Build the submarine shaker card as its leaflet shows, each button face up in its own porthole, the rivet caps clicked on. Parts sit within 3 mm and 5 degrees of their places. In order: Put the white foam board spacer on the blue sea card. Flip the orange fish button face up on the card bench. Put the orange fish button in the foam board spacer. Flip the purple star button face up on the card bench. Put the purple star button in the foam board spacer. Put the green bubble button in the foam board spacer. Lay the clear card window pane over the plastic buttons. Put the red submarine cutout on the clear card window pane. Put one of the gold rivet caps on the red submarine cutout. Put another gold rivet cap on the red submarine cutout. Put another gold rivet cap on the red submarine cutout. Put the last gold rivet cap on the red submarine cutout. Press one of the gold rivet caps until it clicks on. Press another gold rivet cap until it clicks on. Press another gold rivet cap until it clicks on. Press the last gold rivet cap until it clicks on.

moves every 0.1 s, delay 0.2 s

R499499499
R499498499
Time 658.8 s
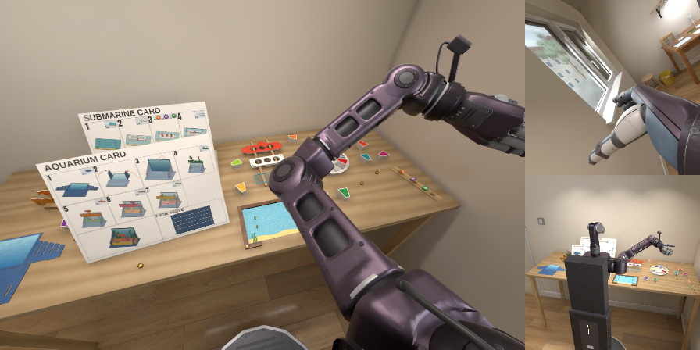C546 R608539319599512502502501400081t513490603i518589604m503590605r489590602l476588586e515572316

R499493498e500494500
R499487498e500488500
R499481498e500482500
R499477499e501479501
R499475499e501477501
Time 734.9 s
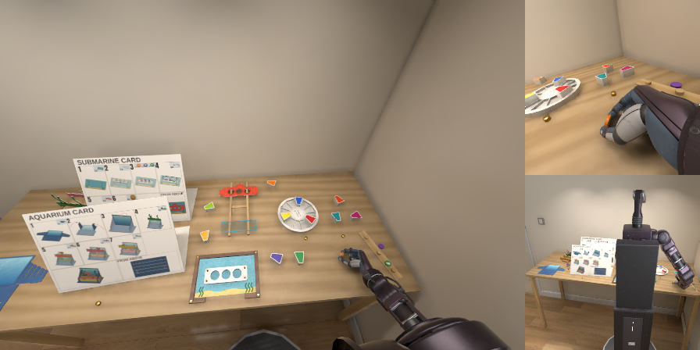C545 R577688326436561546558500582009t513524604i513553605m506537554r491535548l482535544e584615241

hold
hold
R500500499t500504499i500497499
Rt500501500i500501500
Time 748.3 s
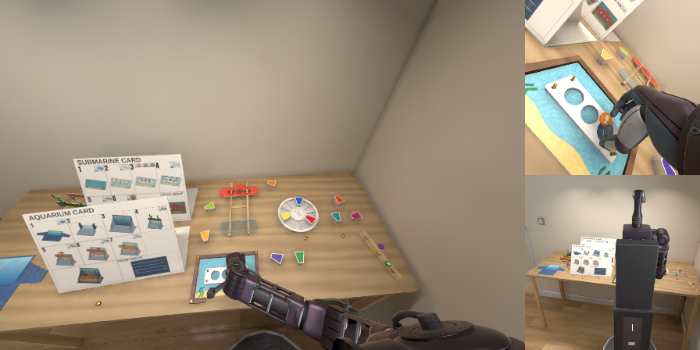C545 R470684311500600500472500596009t514522591i516550592m506537557r492535550l482534545e539629262

R486513497t500503499i500495497
R494509498i500496498m500500499
Rt500502499
hold
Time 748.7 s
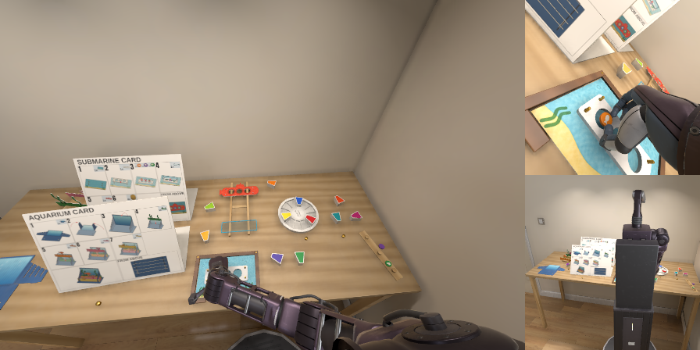C546 R458689309501600500467501595008t514522591i515550592m506537557r492535550l482534545e528628263

Rm500500501
hold
Rt501502499i501495498m499500500
Rt501503499i501494497m500500499r500500499
Rm500500498r500501499l500500499
Rr500501498
hold
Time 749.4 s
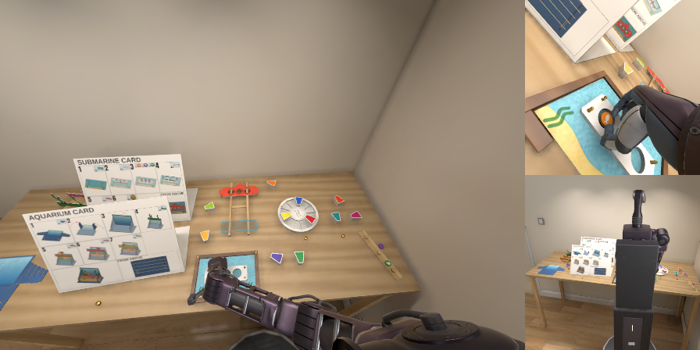C545 R458689309501600500467500594008t514523591i515550592m505537556r492535550l482534545e527628264

Rm500500499
hold
hold
R499501501
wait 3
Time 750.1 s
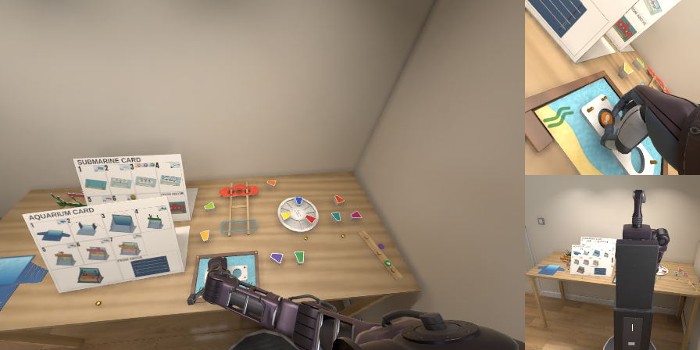C545 R458689309501600500467501594008t514523591i515550592m505537554r492536548l482534544e527628264

R499500500
hold
hold
hold
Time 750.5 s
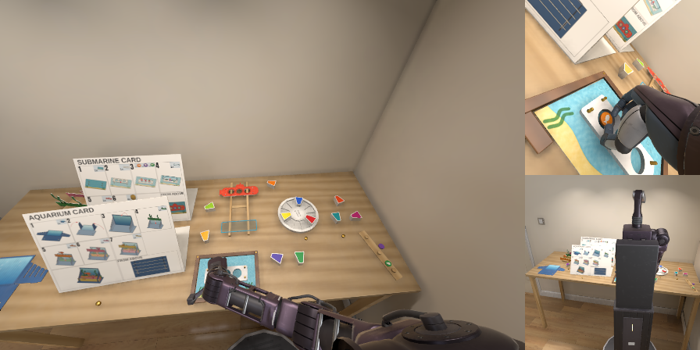C545 R457689309501600500467500594008t515523591i515550592m505537554r492536548l482534544e527628264

hold
Rt500501499i501497499
Rt499500500i500499500
Rt500498500i500502500
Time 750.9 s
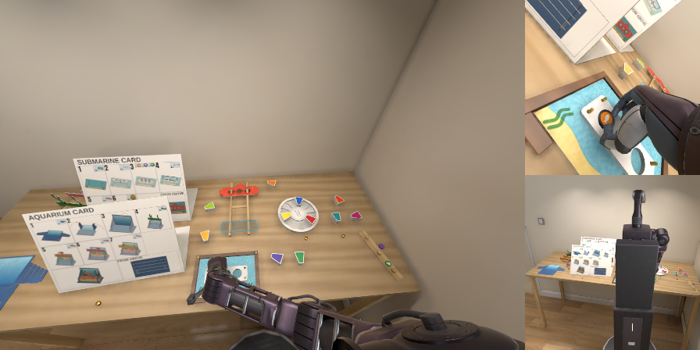C545 R458689309501600500467500595008t515523591i515550592m505537554r492536548l482534544e527628263

Rt499495501i499505500
Rt500493501i499509500m500500502r500500501l500500501
Rt499493501m500500505r500500503l500500502
Rt499495499m500500505r500500503l500499503
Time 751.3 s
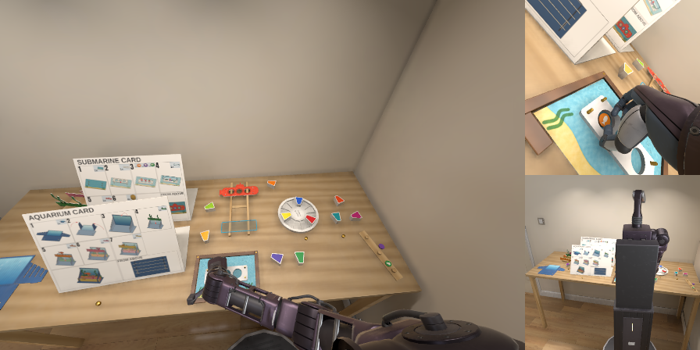C545 R458689309501600500467500595012t514521591i515553592m505537554r492536548l482534544e527628263

Rm500500505r500500503l500500503
hold
Rt501503500i500501500m500500502r500500502l500500501
Rt501504500l500500501
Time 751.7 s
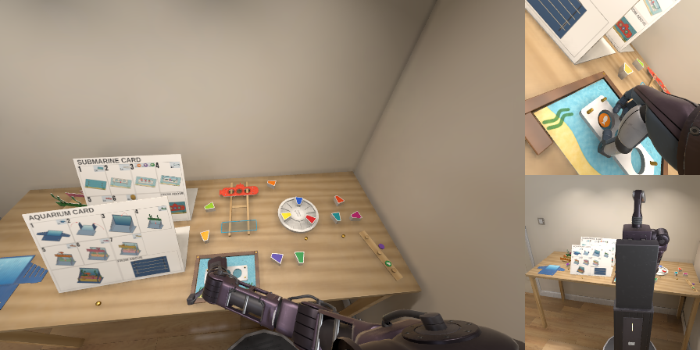C545 R458689309501600500467500595020t513515591i514559592m505537560r492535552l482534548e527628263

Rm500500501l500500501
Rt500502500r500499501
hold
Rr500499502l501499501
R500501500i499501500
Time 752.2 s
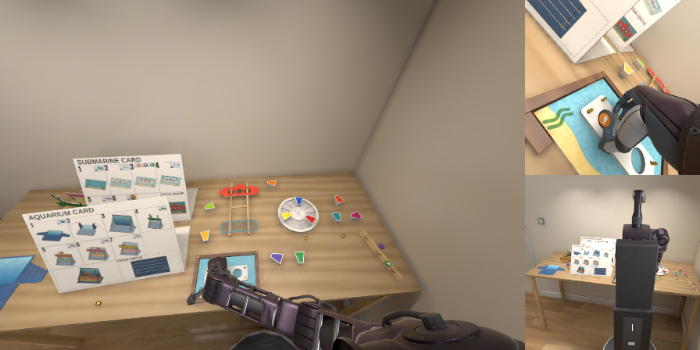C545 R458689309501600500467500595016t514519591i514559591m505537562r492534555l482533549e527628263

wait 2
R504490500t499498500i499502501
R511481501t500498500
R527481503500499500500i500501500
R543486504500499501500
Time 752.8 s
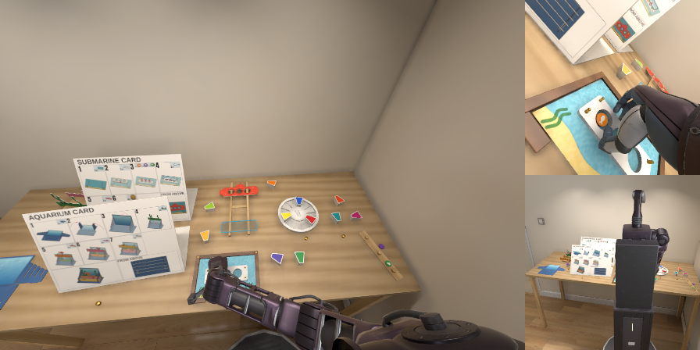C546 R459686309501600500467500595017t514519591i514561592m505537562r492534556l482533550e528628263

R552490505501499501500e553498500
R554492505
R554492505500499500500
R554492505500499500500
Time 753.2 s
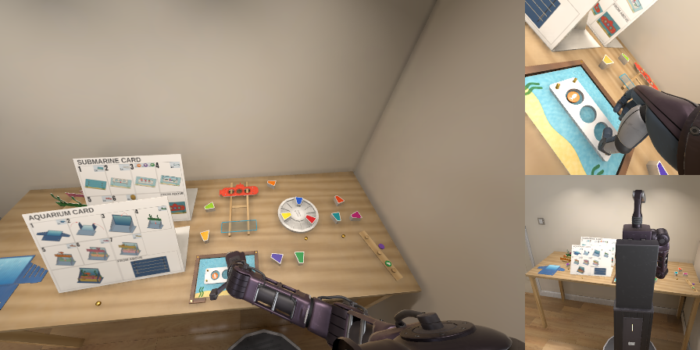C545 R476681311500600501466499594018t514518591i514561592m505537562r492534556l482533550e544629263

R553492505
R552492505501499500500e549479500
R553492505
R554492505
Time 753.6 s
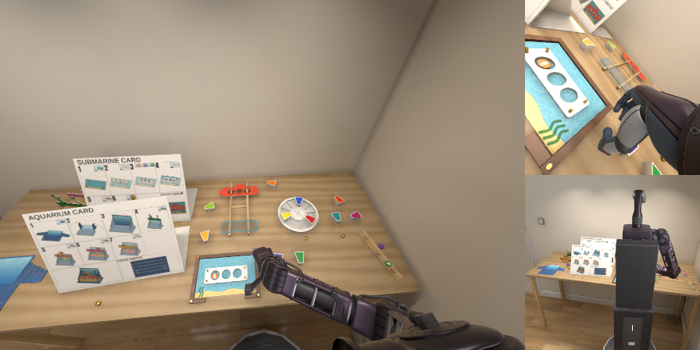C545 R499677313499600501465499594018t514518591i514561592m505537562r492534556l482533550e566624262

R553492505500499501500
R553492505
R553492505501499500500
R553492505
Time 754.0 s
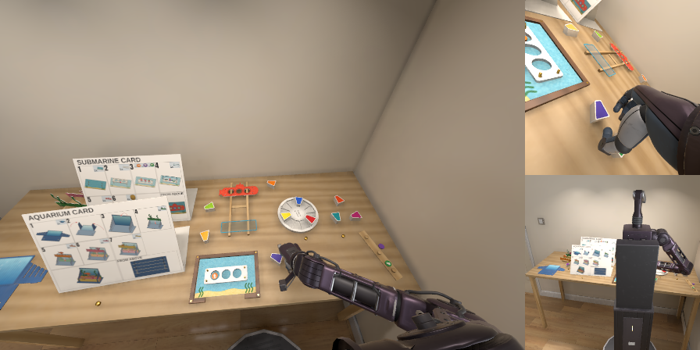C546 R521674315498600502463498593018t514518591i514561592m505537562r492534556l482533550e585612261

R553492505501499500500e532458500
R552492505
R550492505
R546493505500499500500
